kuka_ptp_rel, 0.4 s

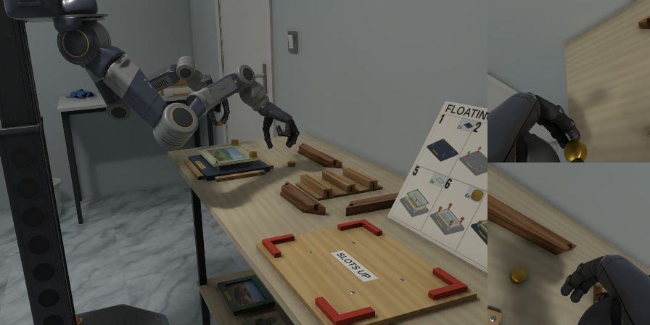R joints 25 47 -58 77 13 -77 45, 616 -160 97, 0 -1 -100, 98 -22 0, 42, tips 15 18 125, 23 76 125, 6 76 125, -10 41 65, -21 39 60. L joints 46 37 -65 99 10 -85 42, 537 223 110, 0 0 -100, -96 -29 0, 18, tips 15 -30 124, 24 -64 125, 6 -64 125, -10 -43 56, -22 -42 51. Torso joints 635. Base. Camera 46 -1469 463, 31 91 -28, 94 -34 -5

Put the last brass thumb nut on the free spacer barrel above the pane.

R: PTP_REL {A1 -4.45, A2 4.00, A3 0.56, A4 -12.23, A5 10.45, A6 12.81, A7 -15.47}
L: PTP_REL {A1 -0.46, A2 -7.23, A3 -8.49, A4 10.89, A5 -5.72, A6 -4.18, A7 0.55}
L: GRIP(3.3)
L: SET_thumb({thumb_x 0.9, thumb_y 0.7, thumb_z -0.3})
L: SET_middle({middle_x 0.2, middle_y 1.0, middle_z -1.0})
